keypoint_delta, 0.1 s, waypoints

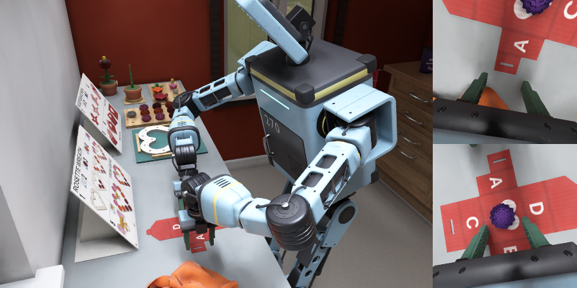R -92 837 994, 11 90 -43, -97 0 -25, 62. L -65 817 835, -1 100 0, 97 1 26, 63. Base. Camera 860, -1 49 87, 100 2 0

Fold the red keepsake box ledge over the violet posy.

R496507515505487477505486477 L500516500 B499500500
